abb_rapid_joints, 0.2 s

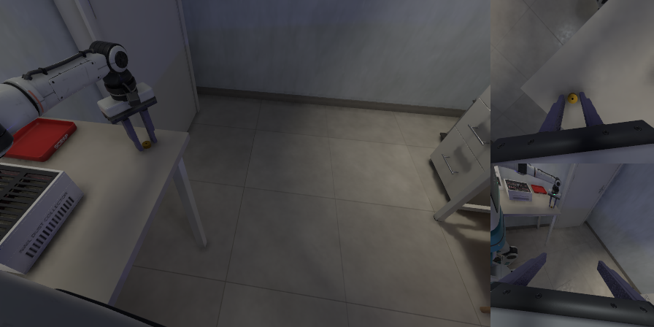R joints 78 120 -39 116 -34 80 -55, 300 -362 422, 54 55 -64, 83 -47 29, 128. L joints 69 48 -70 52 76 -85 66, 559 466 16, 0 0 -100, -90 44 0, 37. Torso joints 350. Base. Head 17 49. Camera 145 23 517, 63 19 -75, 29 -96 0
T_ROB_R: MoveAbsJ [78.1,120.1,-39.2,116.1,-33.7,80.5,-55.3], vmax, fine, tool0;
T_ROB_R: g_MoveTo 128.0;
T_ROB_L: MoveAbsJ [69.5,47.9,-69.6,51.9,76.5,-85.4,66.1], vmax, fine, tool0;
T_ROB_L: g_MoveTo 37.4;
Set_torso [350.1];
Set_base [0.0,0.0,0.0];
Set_head [17.2,48.6];

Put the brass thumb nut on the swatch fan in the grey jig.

T_ROB_L: MoveAbsJ [69.2,48.2,-69.5,52.5,76.4,-85.0,66.4], vmax, fine, tool0;
T_ROB_L: g_MoveTo 18.4;
Set_base [-0.1,0.0,0.0];
